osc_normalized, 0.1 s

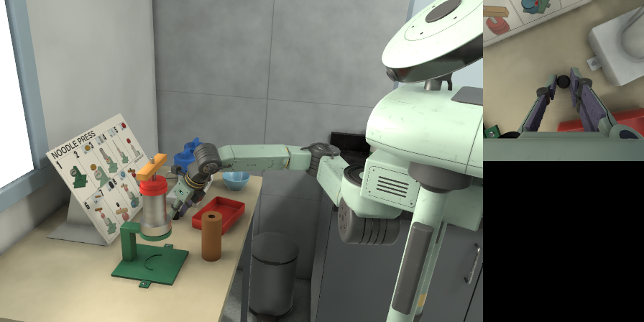R 809 -1 29, 51 0 -86, 0 -100 0, 23. Base. Camera 45 782 644, 52 -77 -37, -82 -57 4

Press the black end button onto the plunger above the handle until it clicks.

[0.000, 0.000, 0.000, 0.000, 0.000, 0.000, 0.80, 0.000, 0.000, 0.000]
